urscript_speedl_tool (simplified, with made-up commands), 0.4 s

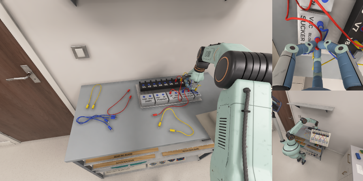R 370 575 561, 0 100 1, 20 -1 98, 4, tips 0 -11 146, 8 4 145, -9 5 145. Base. Camera 1523, 0 73 68, 100 0 0

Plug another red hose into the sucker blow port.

speedl(in_tool([0.001, 0.001, 0.031, 0.00, 0.00, 0.00]), a=5)
rq_move(255)
set_thumb([0.000, 0.003, -0.001])
set_index([0.000, 0.000, 0.000])
set_middle([0.002, -0.002, -0.002])
set_base([0.000, 0.000, 0.000])
